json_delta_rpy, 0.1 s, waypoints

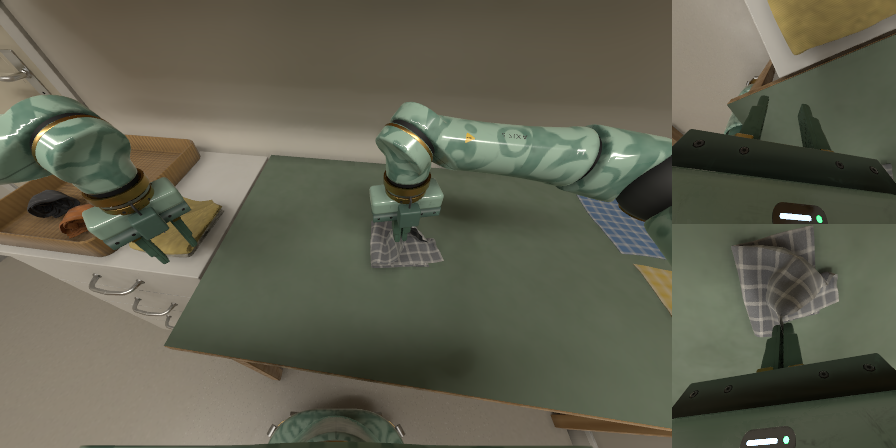R 470 -130 890, -1 -15 -99, 2 -99 15, 2. L 423 292 911, -1 -1 -100, 72 -69 0, 40. Base. Head 0 50. Camera 194 0 1253, 64 0 -77, 0 -100 0

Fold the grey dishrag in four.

{"right": {"position": {"x": 0.0, "y": -21.4, "z": -8.3}, "rotation": {"roll": 3.6, "pitch": -0.1, "yaw": -0.5}, "grip": 0.00}, "left": {"position": {"x": -0.1, "y": -0.1, "z": 0.2}}, "head": {"pan": 0.3, "tilt": -0.2}}
